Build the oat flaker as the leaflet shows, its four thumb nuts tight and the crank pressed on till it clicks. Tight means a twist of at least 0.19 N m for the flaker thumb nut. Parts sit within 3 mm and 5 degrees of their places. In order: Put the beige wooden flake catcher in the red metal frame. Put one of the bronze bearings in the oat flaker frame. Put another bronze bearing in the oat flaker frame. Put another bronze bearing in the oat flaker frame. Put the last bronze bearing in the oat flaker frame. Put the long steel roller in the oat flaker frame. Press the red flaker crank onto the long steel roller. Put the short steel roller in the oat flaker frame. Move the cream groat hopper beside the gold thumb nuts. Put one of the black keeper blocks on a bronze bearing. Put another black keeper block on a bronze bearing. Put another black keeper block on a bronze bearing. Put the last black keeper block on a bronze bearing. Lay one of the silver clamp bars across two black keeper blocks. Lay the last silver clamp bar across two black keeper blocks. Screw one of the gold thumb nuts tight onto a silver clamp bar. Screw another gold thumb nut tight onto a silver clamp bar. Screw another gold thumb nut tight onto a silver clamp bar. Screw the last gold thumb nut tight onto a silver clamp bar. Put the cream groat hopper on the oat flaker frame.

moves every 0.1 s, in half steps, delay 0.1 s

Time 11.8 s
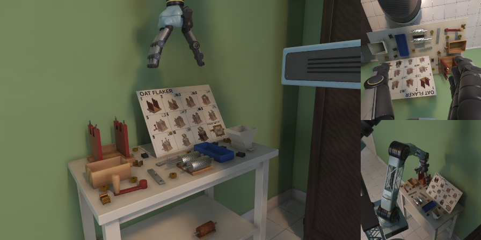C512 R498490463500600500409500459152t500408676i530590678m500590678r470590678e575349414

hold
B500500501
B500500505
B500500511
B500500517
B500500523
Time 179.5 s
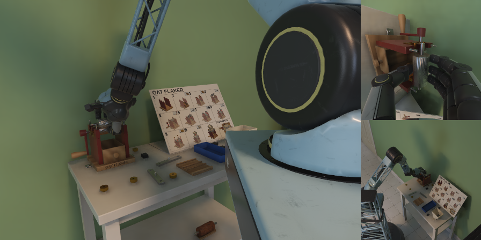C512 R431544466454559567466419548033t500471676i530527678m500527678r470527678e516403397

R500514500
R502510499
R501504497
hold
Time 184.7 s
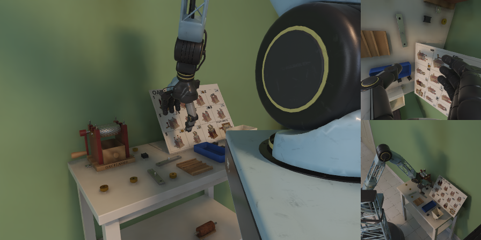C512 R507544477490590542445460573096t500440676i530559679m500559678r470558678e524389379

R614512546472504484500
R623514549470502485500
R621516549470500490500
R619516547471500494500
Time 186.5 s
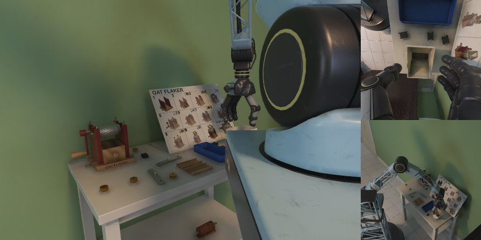C512 R564553498500600500443500582096t500439676i530559679m500559678r470559678e539410411

R506544499
R504552500
R502546499
R501532497500500500500
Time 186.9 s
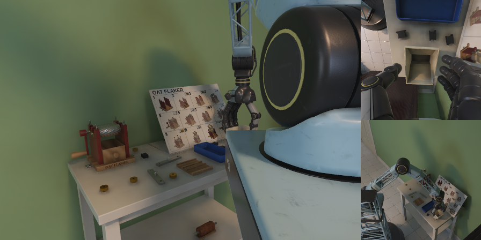C512 R565563498500600500443500582096t500439676i530559679m500559678r470559678e540415416

R500518500t500503500i500499500m500499500r500498500
R500508500t500506500i500496500m500496500r500495500
hold
Rt500503500i500496500m500495500r500495500
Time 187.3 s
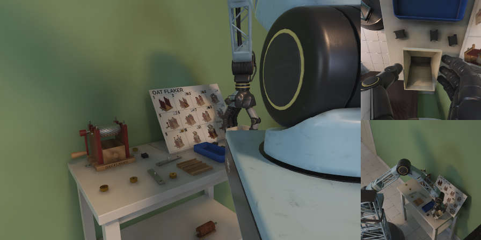C512 R565565498500600500443501582089t500444676i530556678m500556678r470555678e540417417

R500500500i500496500m500495500r500495500
Rt500502500i500496500m500495500r500495500
Rt500504500i500496500m500495500r500495500
Rt500505500i500495500m500495500r500495500
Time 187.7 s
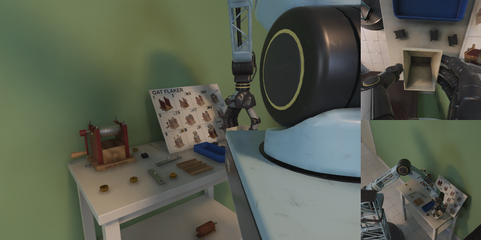C512 R565565498500600500443500582081t500446676i530552678m500550678r470549678e540417417

Rt500505500m500495500r500495500
Rt500505500i500495500m500495500r500501500
Rt500500501i500495500m500500499
Rt500504500i500498500m500498500r500498500
Rt500513498i500494499m500493499r500492499
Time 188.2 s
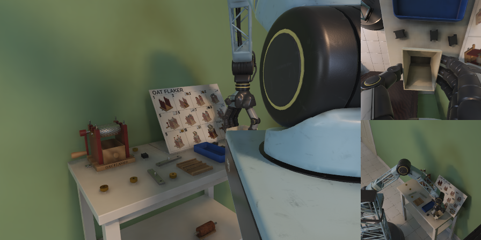C512 R565565498500600500443500582077t500448676i530548679m500548678r470548678e540417417

Rt500523497i500490499m500488499r500487499
Rt500525495i500488498m500487498r500487498
Rt500526495i500487498m500486498r500486498
R500500500m500485498
hold
Ri500487498
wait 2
R500482500
R496464498
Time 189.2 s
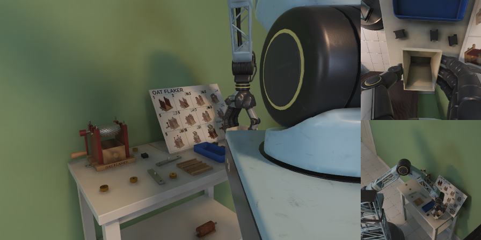C512 R565565498500600500443500582074t500450676i530548678m500547678r470547678e540416416

R477456486
R453458472
R421468459
R400482446
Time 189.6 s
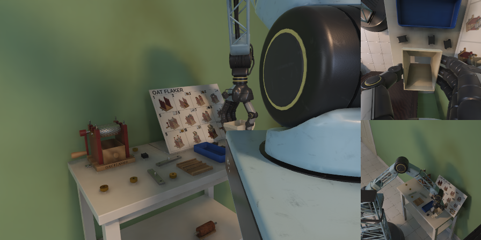C512 R558556494500600500443500582074t500450676i530548678m500547678r470547678e535409409

R392492441
R392494441
R392494441
R390496442
